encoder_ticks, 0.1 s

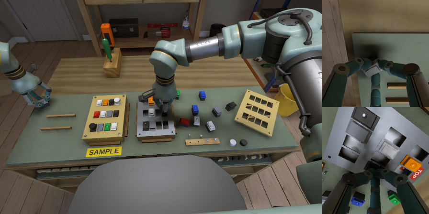R joints 97 17 -110 99 -110 84 -125, 475 -42 87, 1 0 -100, 100 2 1, 0, tips 0 -6 147, 5 4 147, -7 4 147. L joints 87 48 -105 50 -106 89 -86, 579 497 54, 1 0 -100, 50 -86 1, 19, tips 0 16 145, 16 -8 146, -17 -9 146. Torso joints 329. Base. Head -4 52. Camera 97 -3 582, 61 -4 -79, -7 -100 0
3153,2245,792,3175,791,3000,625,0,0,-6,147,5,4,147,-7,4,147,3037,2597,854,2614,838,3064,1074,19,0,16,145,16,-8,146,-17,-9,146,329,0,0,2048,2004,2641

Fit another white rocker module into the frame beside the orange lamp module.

3157,2246,790,3175,796,3004,620,0,0,4,142,-8,-5,139,5,-2,140,3080,2607,841,2637,826,3102,1069,4,0,11,143,3,-4,141,-5,-5,141,329,0,0,2048,2004,2641
